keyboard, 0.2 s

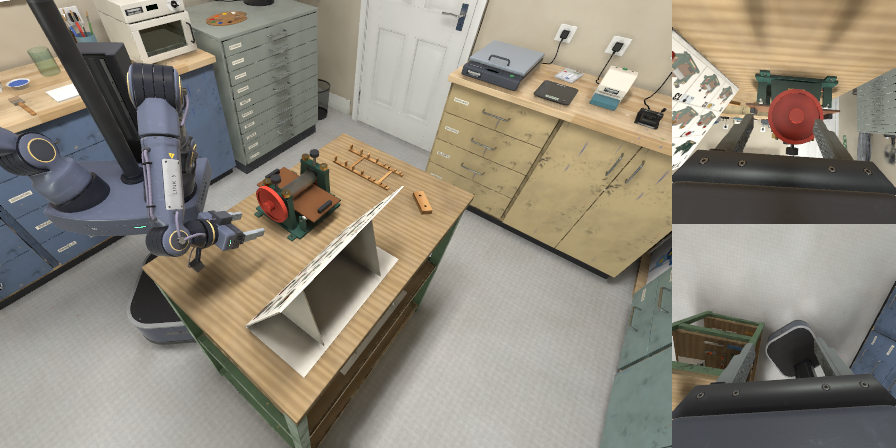R -810 546 348, 0 100 0, -93 0 36, 79. L -212 656 586, 54 50 68, -78 -1 63, 80. Base. Camera 777, 3 74 67, 100 -4 0

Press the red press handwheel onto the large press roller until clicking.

esc
